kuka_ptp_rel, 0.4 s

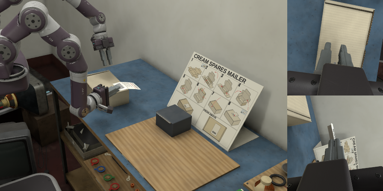R joints 20 49 78 56 -40 -94 -92, 500 -193 908, 94 35 1, -1 -1 100, 0. L joints -9 50 23 64 -144 -45 71, 553 17 940, 1 -42 -91, -100 4 -2, 19. Torso joints 773. Base. Camera -87 -1448 1673, 44 75 -50, 87 -50 1

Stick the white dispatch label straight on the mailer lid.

R: PTP_REL {A1 -25.78, A2 2.13, A3 2.89, A4 0.22, A5 27.24, A6 -6.27, A7 0.41}
R: GRIP(0.0)
